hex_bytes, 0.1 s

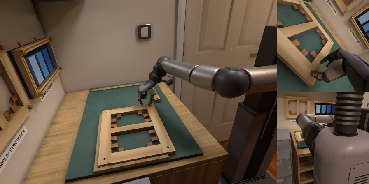R 8 391 630, 2 100 1, -99 2 -15, 17, tips 13 18 105, 13 60 105, 6 37 62, -8 33 55. Base. Camera 449, -4 46 88, 100 8 0

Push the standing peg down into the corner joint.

8047FD7EA800800800F0A7FE80C7F9800800800800800800800800800800800800
